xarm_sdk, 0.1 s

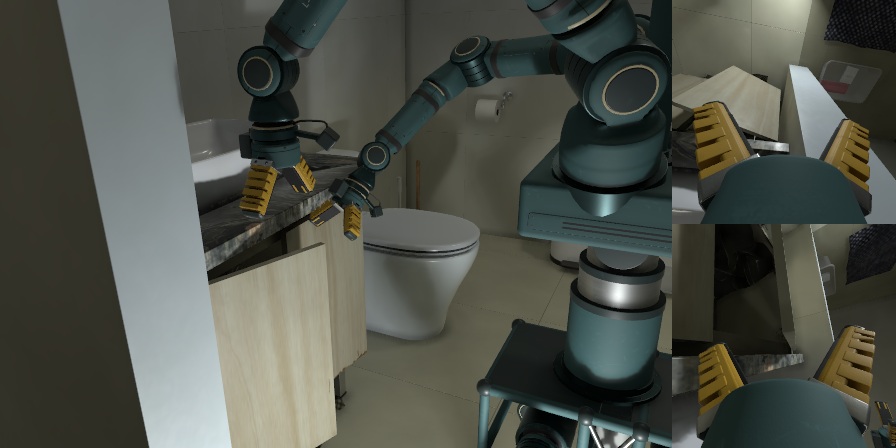R 619 69 741, 24 67 -71, -94 34 0, 87. L 471 436 938, 0 0 -100, 0 100 0, 87. Camera -31 1090 1208, 49 -80 -35, -86 -51 -5
right.set_servo_cartesian([619.3, 69.1, 741.1, -179.8, 45.1, -109.6])
right.set_gripper_position(848)
left.set_servo_cartesian([470.9, 436.3, 938.5, 180.0, 0.0, -180.0])
left.set_gripper_position(848)

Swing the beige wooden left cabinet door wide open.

right.set_servo_cartesian([623.0, 88.4, 725.1, -179.9, 45.0, -109.7])
left.set_servo_cartesian([471.1, 436.4, 938.2, 180.0, 0.0, -180.0])
